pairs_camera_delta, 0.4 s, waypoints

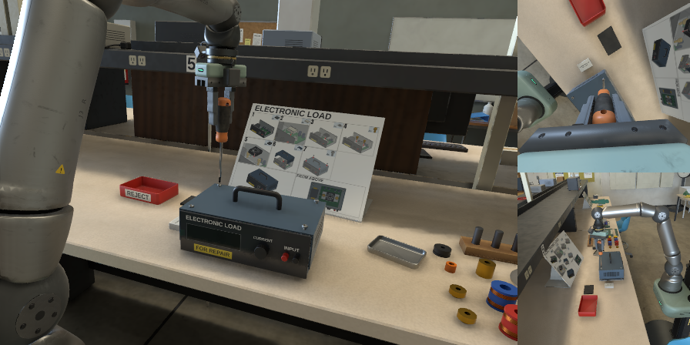R -88 -124 784, -5 95 30, 70 -18 69, 31. Base. Camera 388, 6 -95 -30

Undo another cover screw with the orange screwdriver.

position x=+3 y=+0 z=+0 rotation rx=-3.0 ry=+52.1 rz=+16.6 grip=-10 | base forward=+0 left=+0 turn_left=+0.0
